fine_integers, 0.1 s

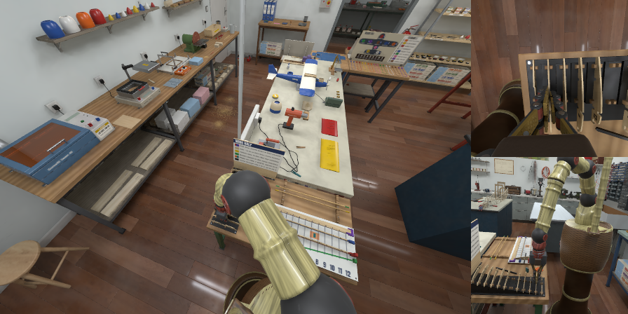R 262 478 44, 0 0 -100, 96 27 0, 2. Base. Camera 37 244 1040, 51 36 -78, 58 -82 0
26220,47820,4365,-18927,-25050,11,230,0,0,0

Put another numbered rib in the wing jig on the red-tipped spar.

26223,47748,4969,-18926,-25051,-13,1,-8,-9,1
